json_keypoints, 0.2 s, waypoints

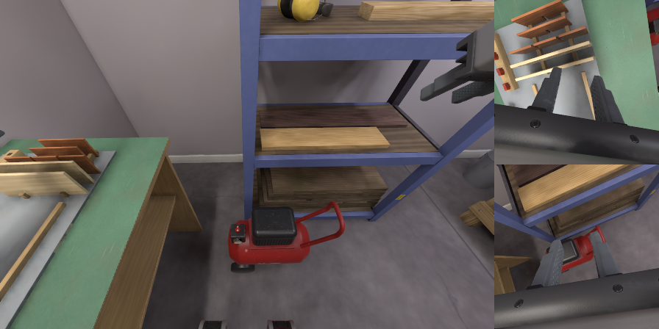R 390 -312 319, 61 -11 -79, -17 -98 0, 36. L 384 476 259, 33 9 -94, -44 -87 -23, 39. Base. Head 0 49. Camera 118 0 459, 66 0 -75, 0 -100 0
{"right": {"points": [317.2, -299.3, 413.2, 394.8, -284.7, 318.7, 385.1, -339.5, 318.7]}, "left": {"points": [345.1, 465.2, 372.4, 371.4, 450.5, 252.5, 397.1, 501.6, 266.4]}, "base": [0.0, 0.0, 0.000], "head": [0.000, 0.851]}

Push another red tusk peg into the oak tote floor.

{"right": {"points": [317.2, -299.3, 413.2, 394.8, -284.8, 318.6, 385.1, -339.6, 318.7]}, "left": {"points": [350.1, 497.3, 355.2, 366.5, 488.4, 233.0, 399.2, 535.0, 248.2]}}
